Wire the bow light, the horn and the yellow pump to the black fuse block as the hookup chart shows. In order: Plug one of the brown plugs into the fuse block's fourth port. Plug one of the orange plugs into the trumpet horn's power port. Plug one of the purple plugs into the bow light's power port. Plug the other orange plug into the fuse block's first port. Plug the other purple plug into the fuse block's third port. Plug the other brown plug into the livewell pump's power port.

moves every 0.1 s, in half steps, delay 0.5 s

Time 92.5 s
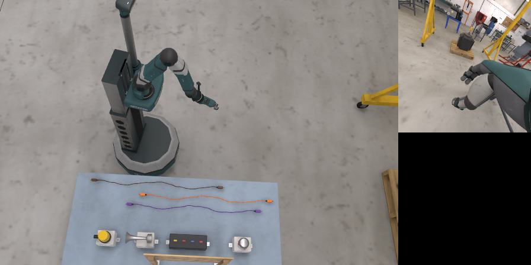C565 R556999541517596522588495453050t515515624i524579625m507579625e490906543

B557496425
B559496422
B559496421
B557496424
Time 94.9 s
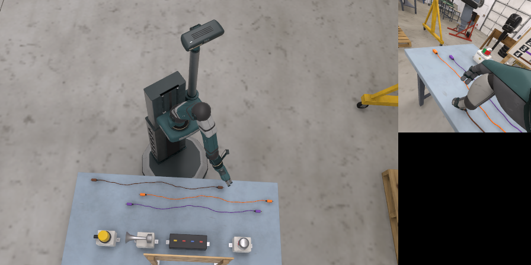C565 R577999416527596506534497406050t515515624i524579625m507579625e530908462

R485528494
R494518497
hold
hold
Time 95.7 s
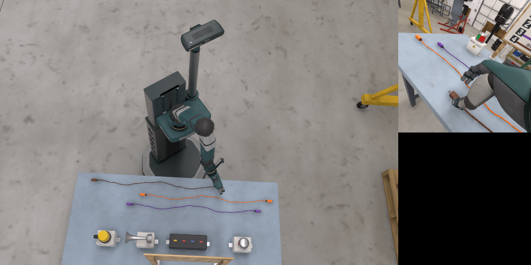C565 R568999409528596502524495403050t515515624i524579625m507579625e534919448

R498516500t500506500i500495500m500496500
R498534502
R498540502i500495500m500496500
R498536500t500504500i500495500m500496500
R498526500t500503500i500495500m500496500
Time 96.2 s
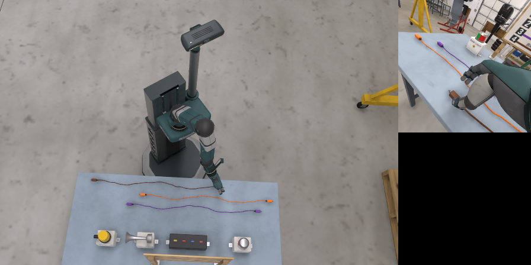C565 R568999409528596502524495403050t515515624i524579625m507579625e534919448

R500516500t500503500i500495500m500496500
R500508500t500503500i500495500m500496500
R500504500t500503500i500495500m500496500
Rt500503500i500495500m500496500
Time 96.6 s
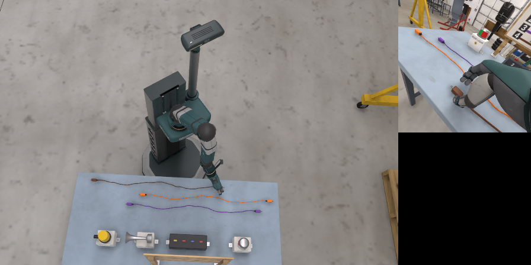C565 R568999409528596502524495403038t515520624i524573625m507575625e537925443

Rt499504500i500494500m500496500
Ri500494500m500496500
Rt500504500i500494500m500496501
Rt500504500i500494499m500496500
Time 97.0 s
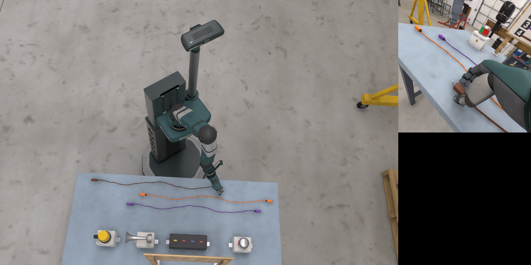C565 R568999409528596502524495403029t516524624i524567626m507570625e538927441

Rt500504500i500494499m500495500
Rt500499500i500499500m500495500
Rm500495500
Rm500495500
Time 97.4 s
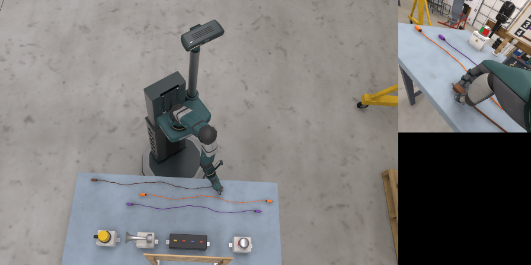C565 R568999409528596502524495403020t515527624i524560626m507565625e538927441

Rm500495500
Rm500495500
Rm500495500
Rm500495500
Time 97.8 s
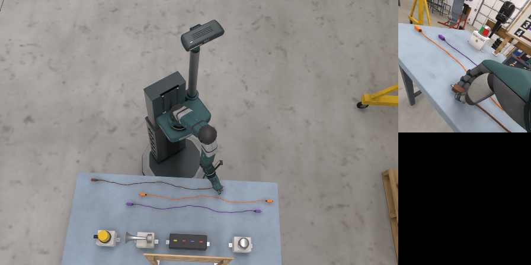C565 R568999409528596502524495403017t515527625i524558626m507560625e538927441

Rt500506499i500497499m499499499
Rt501514497i499494498m499497498
Rt501520495i498491497m499494496
Rt502520494i498491496m499492496
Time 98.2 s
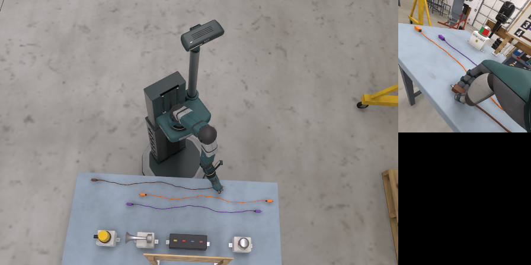C565 R568999409528596502524495403015t515527625i524558626m507555625e538927441

Ri498490496m499491496
hold
Ri498490497
hold
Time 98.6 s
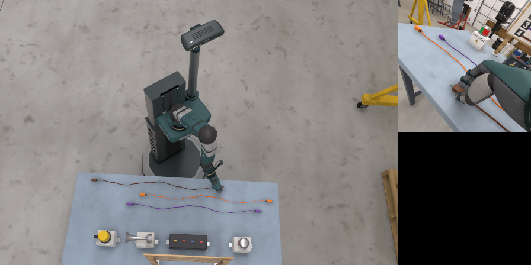C565 R568999409528596502524495403012t515529624i524557625m506555625e538927441

hold
R498496500
R498488500
R498476498502502500500t501516495i498491496m500492496
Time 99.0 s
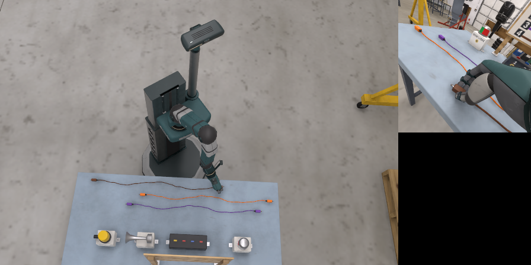C565 R568999409528596502524495403011t515530624i524556625m506555625e538927441

R493468495504504499500t501513496i498493497m500493497
R485466490506510497500
R476470485505516495500
R467478478509522495500
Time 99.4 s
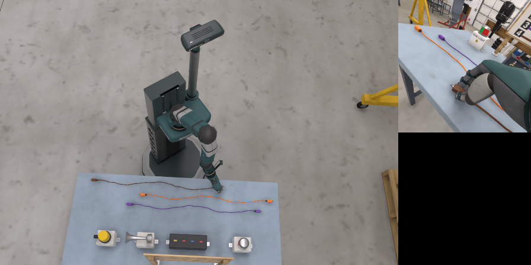C565 R567999409528596502524495403011t515530624i524556626m506555625e538926442

R458488473511526494500
R452496470513530492500
R447500467513534492500
R447502465513534492500
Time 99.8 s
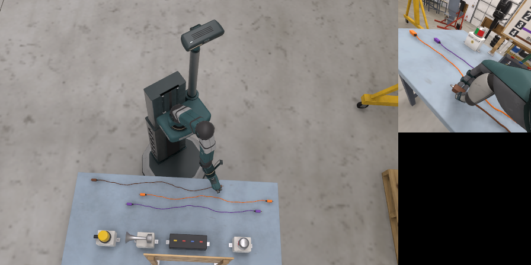C565 R565999407530595503517498401011t514529624i523556625m507555625e533920446

R447502465513534492500t502515496i499493498
R445502467513534492500t502514496i499494498
R445502467513534490500t502515496i499493498
R445500465511534490500t502514497
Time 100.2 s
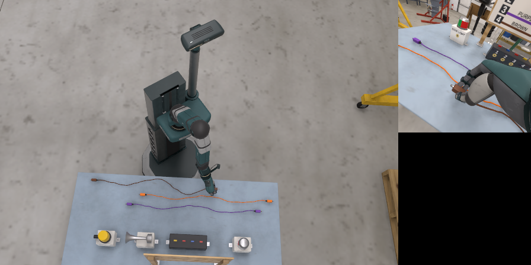C565 R555999401536593505495508400011t514529624i523556625m507555625e527918444

R445500465511534490500
R445500465513534490500
R447502465513534490500
R447502465511534490500
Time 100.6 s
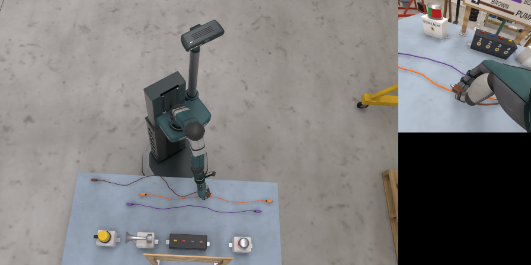C565 R545999394544590504471518406011t515529624i523556626m507555625e520918442

R447500465511534490500
R447498463511534490500
R447500463511536490500
R447500463511536490500
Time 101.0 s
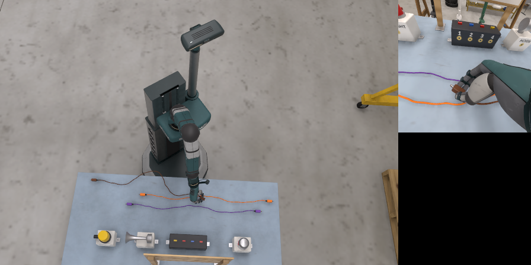C565 R535999387551586500450529418011t515529625i524556626m507555625e514919440

R446500461511534490500t502515495
R446498461509534491500t502514496
R446498461509534491500t502515495
R446498459511534490500t502516495i499492497m499492496
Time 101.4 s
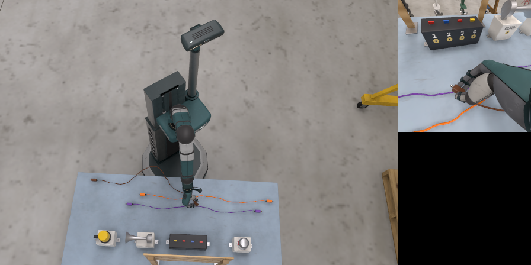C565 R524999379556582492434540437011t515529625i524556626m507555625e508920438

R448498456511536490500t502515496i499493497m499493496
R450498456509534491500t502516495i498492497m499492496
R452498456509532493500t502518495i498491497m499491496
R458500455507526493500t502519494
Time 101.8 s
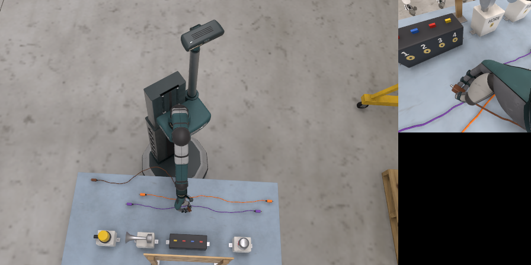C565 R514999370559579483423549459011t515529624i524556626m507555625e503922435

R466504456505520495500i498491496m499491495
R477506461504514497500
R486506468502508498500
R493504479500504500500t502516495i498493497m500492496
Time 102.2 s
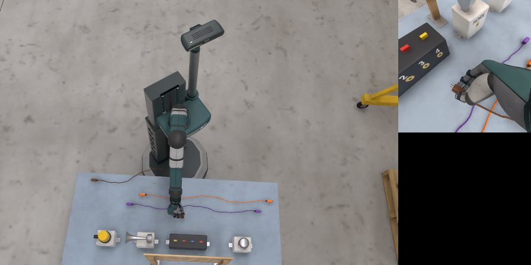C565 R503999361559577474419557483011t515529624i524556626m506555625e498925432

R496504486t502515496i499493498m500493497
Rt502514496i499494498
hold
hold
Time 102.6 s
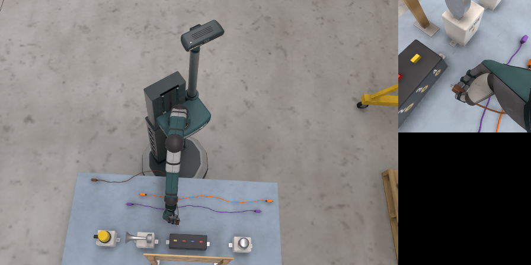C565 R498999352558576470420559494011t514529624i524556625m506554625e496930429

R498500488502504500500
R497500476504506497500
R498500472
R499500476
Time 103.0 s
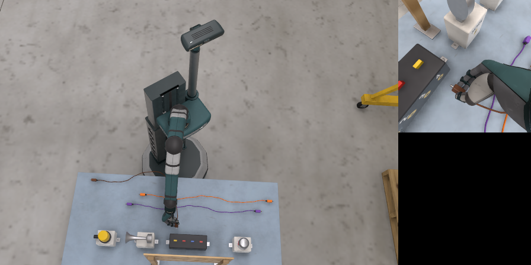C565 R498999350558576470420559495011t515529624i524556625m506555625e496932428

R500500482
R500500484
R500498488
R499500490
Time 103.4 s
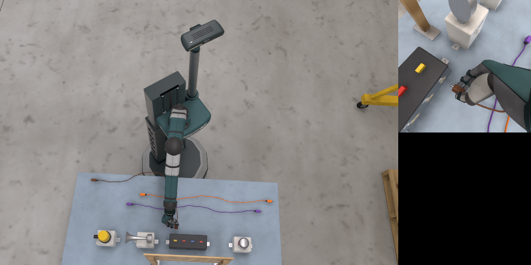C565 R497999346558576469420560498011t515529624i524556625m506555625e496934426

R499500492
R499500494
R499498494
Ri498493497
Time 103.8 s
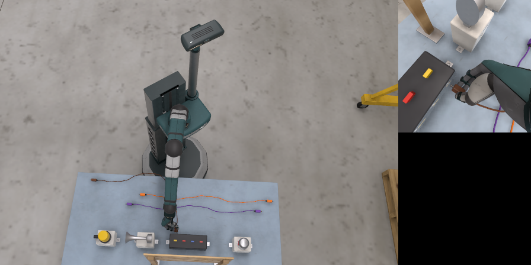C565 R497999343558576469420560498011t515529624i524556625m506555625e496936425

Rt503516495i498492497m499492496
Rt503518495i498491497m499491495
Rt504523492i498489496m499488494
R500500498t505534486i497483493m499483491
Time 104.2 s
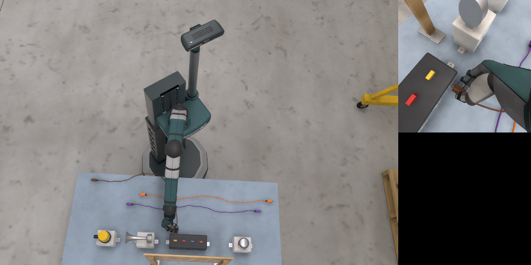C565 R497999342558576470420560498011t514529624i524556625m506555625e496937424

Rt506537483i497482492m499482490
Rt506538482i496481491m499481489
hold
hold
R502500498t506535485i497483493m499482490
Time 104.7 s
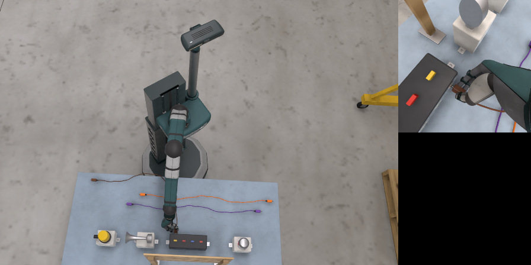C565 R497999342558576470420560498011t514529624i523556625m506554625e496937424

R501500494t505528489i499486494m500486492
R501498490t505529489i498485494m499485492
R502498486t505533486i496484492m497483490
R504498481t506537484i495482492m495482490
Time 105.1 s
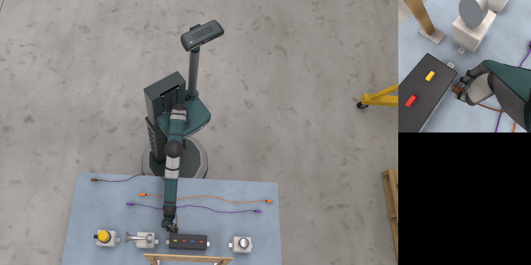C565 R497999341558576469420560498010t514530624i522555625m505554625e496937424

R503496479t506538482i495482491m495481489
R505496477
R505498475t508538482
R503496475
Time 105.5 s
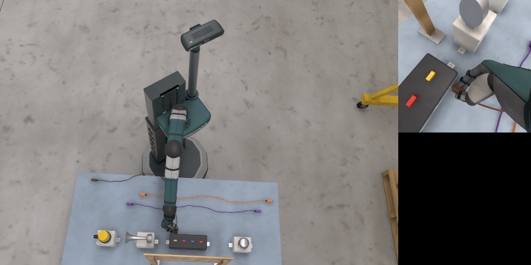C565 R497999341558576470420560498010t514530624i524555625m509554625e495938424

R504496471t506538482i494483492m497482490
R502502498500500500500
R502502498
hold
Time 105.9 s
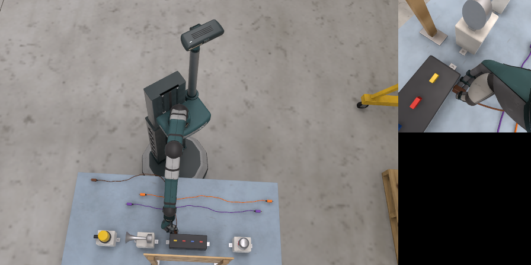C565 R497999339558576470420560498009t513530624i526554625m507554625e496939423

hold
hold
hold
R502500498
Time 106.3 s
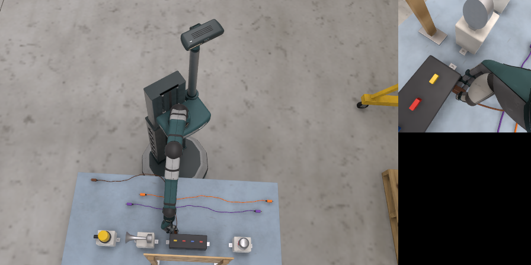C565 R497999340558576471420560500009t514529624i528553625m508554625e495939423

R502500502
hold
hold
R502500502t504530489i493488494m497486492
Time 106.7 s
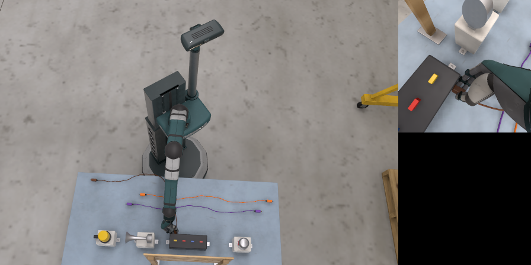C565 R496999340558576471420560500009t513529624i528553625m508554625e495939423

R500498502t501511498i497496499m499495498
Rt500499500i501501500m500501500
R500498502t500497500i502503500m500503500
R499496504t500496499i502504499m500505499
R497494506t500486499i501517500m501516499
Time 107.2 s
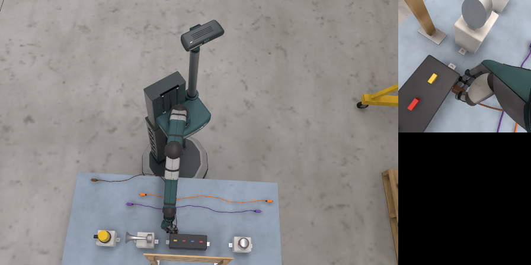C565 R496999340558576470420560499010t514529624i528553625m508554625e495939423

R492486513500502500500t501485500i497521500m499521500
R487476522500504500500t501492500i497518500m499518500
R484470530i497509500m498509500
R481466537i497503500m499503500
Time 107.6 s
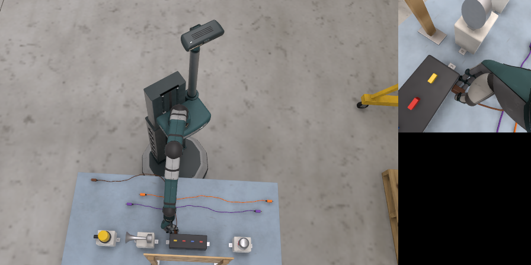C565 R496999340558576471420560499016t514526624i529557625m508557625e495938424

R479468539498496502500t500501500
R479474539497490504500
R477482537497484506500
R472490536495478509500
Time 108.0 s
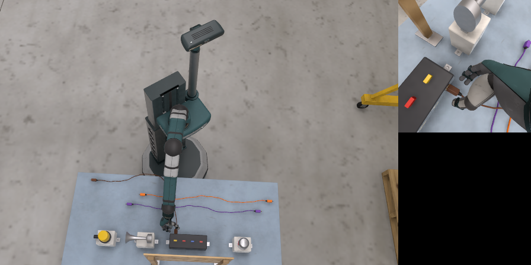C565 R494999345557576469420560500049t515514624i527577625m507578625e494933427

R470496534494472513500
R468498531492468515500i499500500
R468500531494466515500
R468502531494466517500
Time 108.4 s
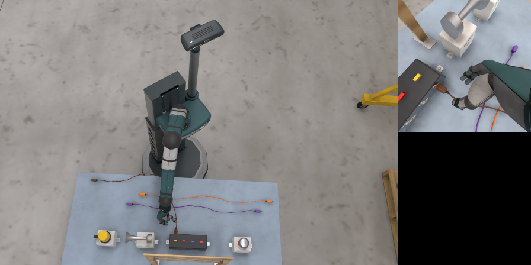C565 R489999353557577471418557494049t515515624i524578625m507578625e492925433

R468502531494468517500
R468500531494468517500
R470500530494468519500
R470502530494468519500
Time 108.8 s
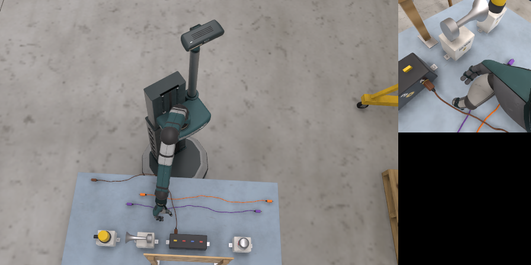C565 R482999360554582480417548472049t515515624i524578625m507578625e489921437

R470502530495470521500
R470500532495470521500
R470500532497470521500
R472502530497470523500
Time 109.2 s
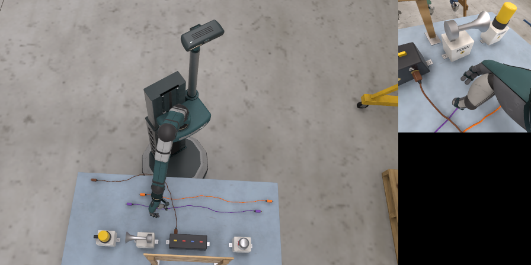C565 R476999367546588489421535450049t515515624i523578625m507578625e486918441

R472502530497470523500
R472502530499472522500
R470500530499472524500
R472500530499472524500
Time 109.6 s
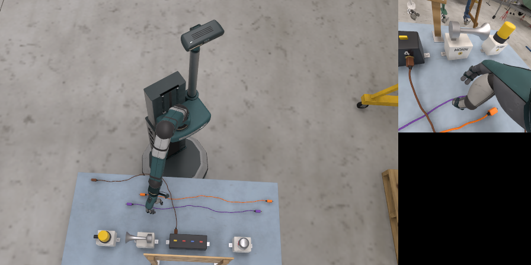C565 R469999374534594495430521432049t515515624i523578625m507578625e484916444

R472502532499472526500
R472502532501472526500
R472502530501474526500
R472504530501474526500
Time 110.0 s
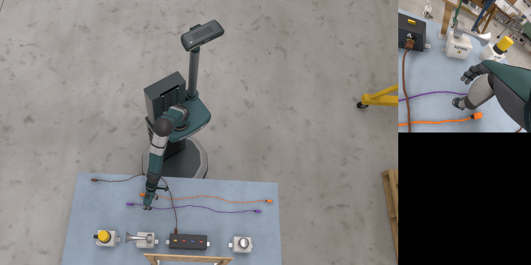C565 R462999381518598499444509418049t515515624i523578625m507578625e481915446

R472504532501474526500
R474506530503476526500
R477512525503480522500
R481518521502484518500
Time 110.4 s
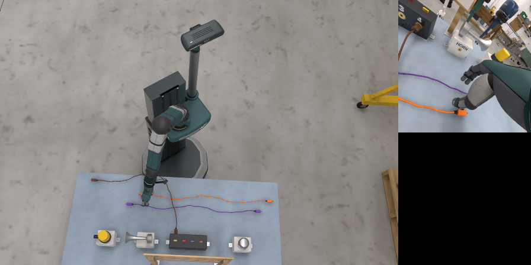C565 R456999388498600501461500408049t515515624i523578625m507578625e479914449

R486522516502488514500
R491522511501492510500
R495520507
R498514502
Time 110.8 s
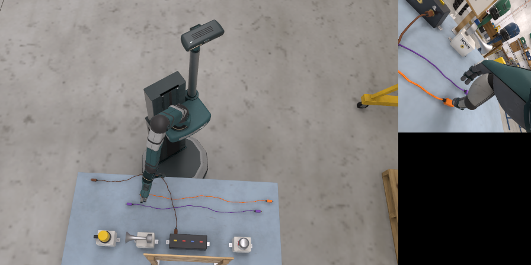C565 R450999394480598501478496403049t515515624i523578625m507578625e477914449

R500508500
hold
hold
hold
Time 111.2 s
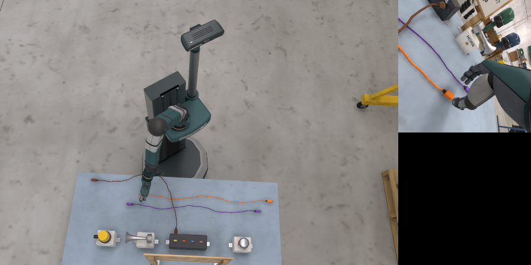C565 R447999396472596500485496401049t515515624i523578625m507578625e474917447

R498516502t500505500i500496500m500495500
R497534504
R497540504t500505500i500496500
R498536502498500500500t500504500i500496500m500496500
R500526502t500504500i500496500m500496500
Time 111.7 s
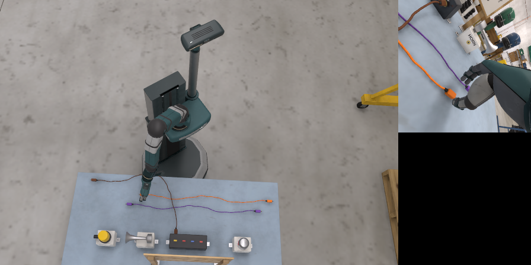C565 R447999396472596500485496401049t515515624i523578625m507578625e474918446

R500518502500500500500i500496500m500496500
Rt500504500i500496500m500496500
R500504500t500504500i500497500m500496500
Rt500504500i500497500m500496500
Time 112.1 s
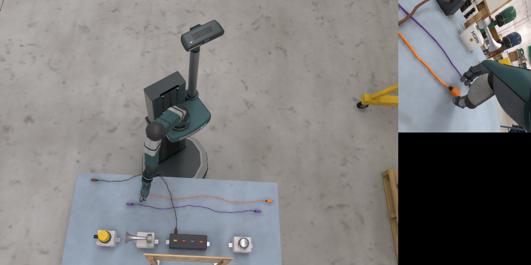C565 R447999397472596501484496401039t515520624i523574625m507574625e471924441

Rt500504500i500497500m500496500
Rt500504500i500497500m500496500
Rt500504500i500496500m500496500
Rt500504500m500496500
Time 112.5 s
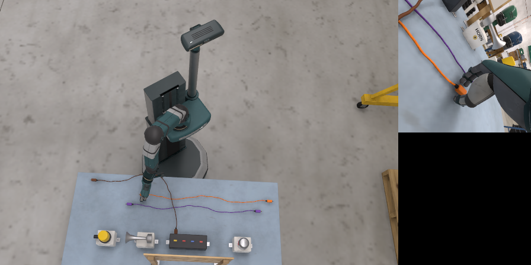C565 R447999397472596500484496401030t515524624i523569625m507569625e470926439

Rt500504500i500496500m500495500
Rt500504500i500496500m500495500
Rt500499500i500496500m499500500
Ri500495500m500501500
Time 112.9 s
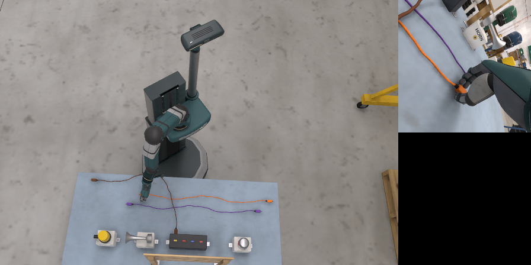C565 R447999397472596500484496401022t515528624i523566625m507564625e470926439

Ri500495500
Ri500495500
Ri500494500
Ri500494500
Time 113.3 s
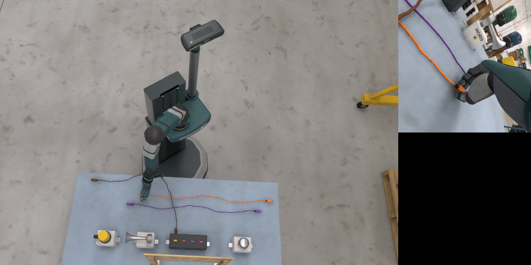C565 R447999397472596500484496401015t515531625i523562625m507560626e470926439

Rt501508498i500496498m499496498
Rt501515496i499494497m499493497
Rt502521493i498492495m499491496
Rt502519494
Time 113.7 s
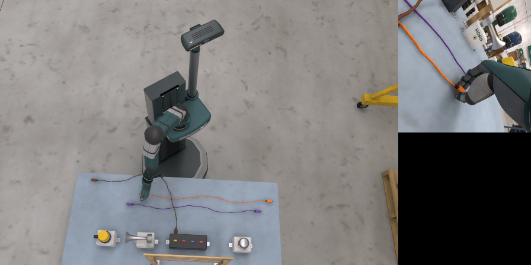C565 R447999397472596500484495401015t515529625i524558626m507561626e470926439

Ri498491496
hold
hold
R500494500
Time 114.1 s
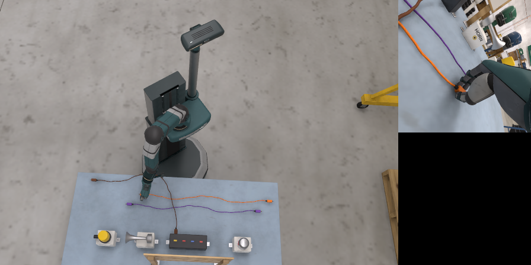C565 R447999397472596500484495401012t515531624i524557626m506559625e470926439

R500488500
R500476498t501515496i498492498m500494498
R502470498502496502500t501512496i498493498m500495498
R505466493504492503500t501512497
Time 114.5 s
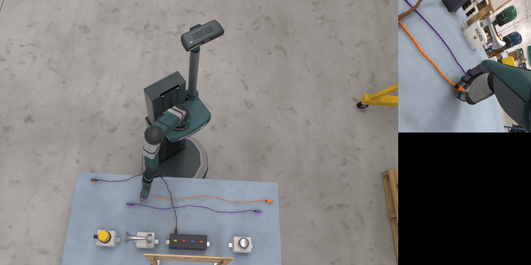C565 R447999397472596500484496401011t515532624i524557625m506559625e470926439

R506470487507486505500
R510478481511480509500
R513488476513474510500
R515496474516472512500
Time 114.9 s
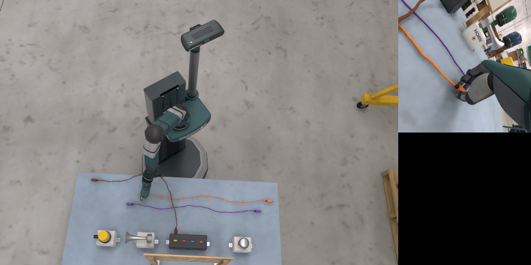C565 R447999397472596500484496401011t515532624i524557625m506559625e472922442

R514500472516470512500
R514502472516470512500
R515502474516468512500
R515502474516468512500
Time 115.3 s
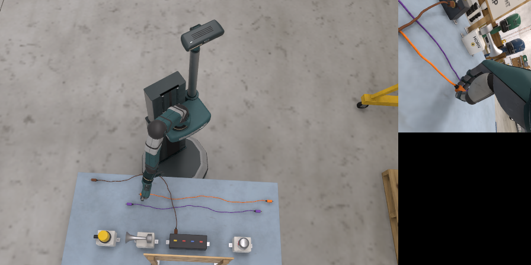C565 R448999394467594503497502400012t515532624i523557626m506559625e475919444

R514502472516468512500
R514502470514468512500t501513496i499492497m500494498
R512500472514468512500
R512500472514468512500m500495498
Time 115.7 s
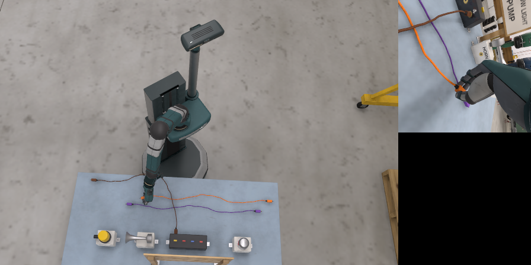C565 R451999388457590505518514403012t515532624i523557626m506559625e478919442

R512500472513468510500i499493498
R510500470513468510500
R510500470513466510500m499494498
R510500470513466510500i498492497
